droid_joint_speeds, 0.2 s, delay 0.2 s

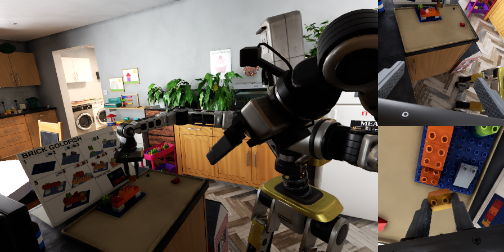R joints 99 56 -101 69 -84 88 -47, 520 -412 999, 1 0 -100, 87 -50 0, 30. L joints 102 48 -60 79 -51 96 -38, 457 171 1283, 1 -74 -68, -100 -5 3, 110. Torso joints 436. Base. Camera 703 417 1413, -49 -84 -25, -85 52 -7

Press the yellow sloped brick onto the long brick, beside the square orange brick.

[-0.01, -0.05, 0.02, 0.07, 0.00, -0.02, 0.80, 1.00, 0.00, 0.00, 0.00, 0.00, 0.00, 0.00, 0.00, 0.00, 0.000, 0.000, 0.000, 0.00]
